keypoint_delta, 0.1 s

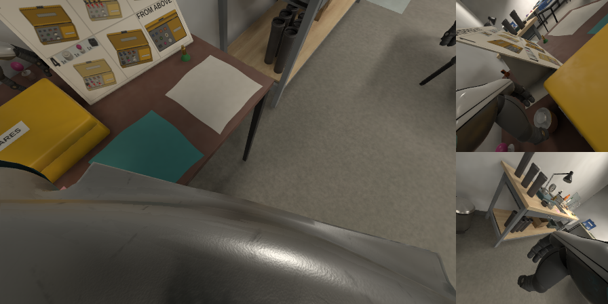R 511 281 360, 0 100 0, 12 0 99, 40, tips 15 19 124, 21 74 125, 4 74 125. L -573 401 384, 0 100 0, -61 0 -79, 61, tips 15 -10 125, 21 -85 125, 4 -86 125. Base. Head 14 69. Camera 464, 0 93 36, 100 0 0

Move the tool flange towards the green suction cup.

R500500500499500495500500504t500500500i500501500m500499500 L501519500497500497503500504t500503500i500499500 B500500500
